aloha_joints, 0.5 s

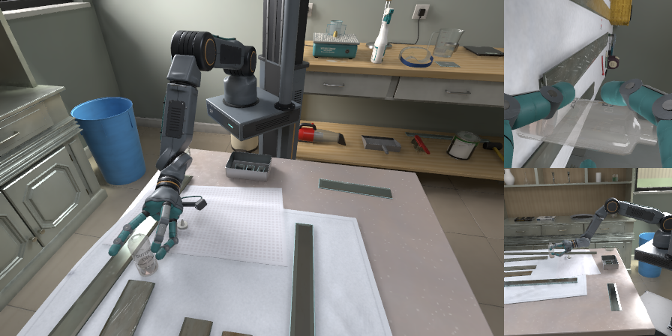R joints -39 67 82 -7 -57 57, 634 568 67, 54 82 -21, 51 -12 85, 66, tips 0 -21 146, 18 10 147, -71 41 146. Torso joints 445. Camera 657 985 546, -45 -67 -59, -83 56 0
[-0.689, 1.168, 1.433, -0.128, -0.997, 0.990, 0.46, 0.000, -0.021, 0.146, 0.018, 0.010, 0.147, -0.071, 0.041, 0.146, 0.445]

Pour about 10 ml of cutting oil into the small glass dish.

[-0.689, 1.167, 1.434, -0.128, -0.997, 0.990, 0.38, 0.000, -0.021, 0.147, 0.018, 0.010, 0.146, -0.054, 0.032, 0.151, 0.445]
